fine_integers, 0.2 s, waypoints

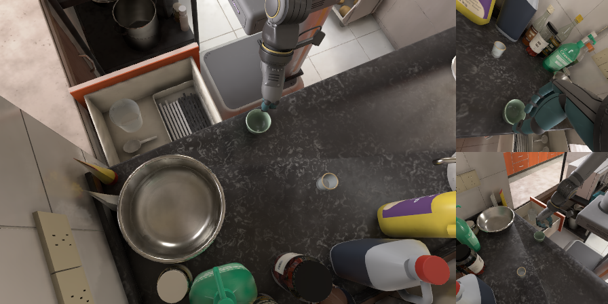R 238 411 329, -5 -8 -100, 55 83 -9, 17, tips 15 5 105, 17 33 96, 4 35 94. Camera 472 628 950, -15 -22 -96, -91 42 5
23826,41140,32874,-9053,-29783,1352,1696,1501,455,10509,1685,3335,9566,420,3488,9392

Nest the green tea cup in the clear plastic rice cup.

24628,41000,32094,-8937,-29804,1348,1726,1500,513,10504,1641,3359,9544,415,3448,9434
